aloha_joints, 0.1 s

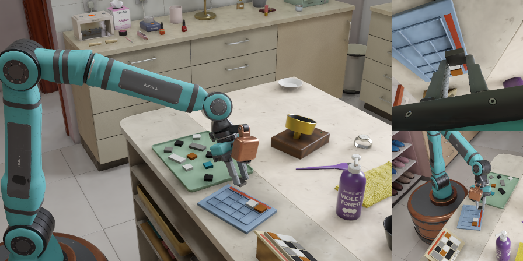R joints 44 5 105 -24 54 59, 511 -534 65, -1 -44 -90, 100 -3 0, 26. Camera -371 -1311 849, 60 65 -47, 73 -69 -3
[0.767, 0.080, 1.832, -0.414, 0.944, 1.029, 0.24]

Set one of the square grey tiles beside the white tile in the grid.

[0.822, 0.093, 1.838, -0.401, 0.891, 0.946, 0.16]
